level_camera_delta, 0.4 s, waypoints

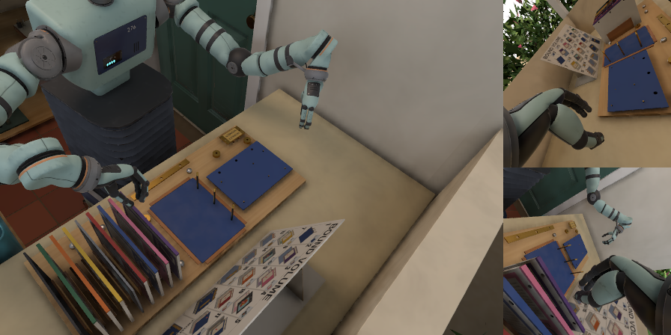R -181 636 397, 32 92 -21, 67 -6 74, 9, tips 13 29 105, 18 50 106, 3 50 106. L 223 691 739, 0 100 0, 7 0 100, 39, tips 12 -14 104, 18 -65 105, 4 -65 106. Base. Camera 858, 8 78 62, 99 -10 0

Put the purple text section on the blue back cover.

R499567502500499500499i500500499m500500500 L500500500t500500500i500500500m500500500 B500500500
